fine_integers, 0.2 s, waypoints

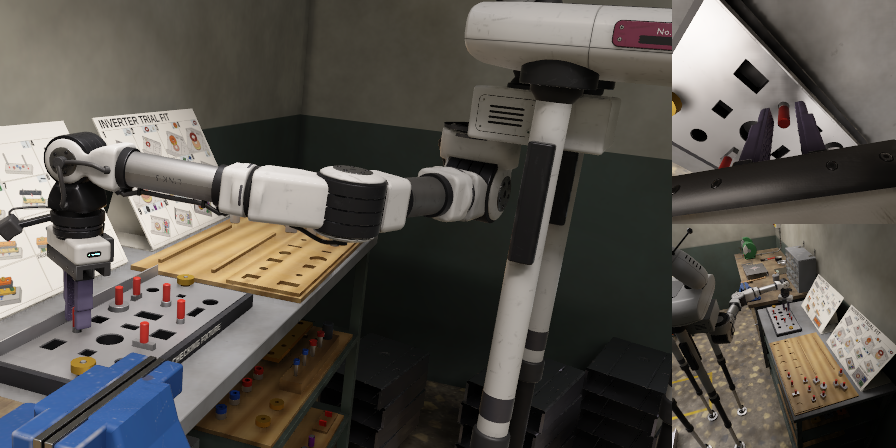R 650 489 910, 0 0 -100, 93 -37 0, 26. Camera -30 1107 1294, 42 -87 -25, -89 -45 9
64985,48934,90979,-26014,-17606,-69,2571

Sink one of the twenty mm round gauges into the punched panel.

64921,47719,94021,-25979,-17590,31,2571
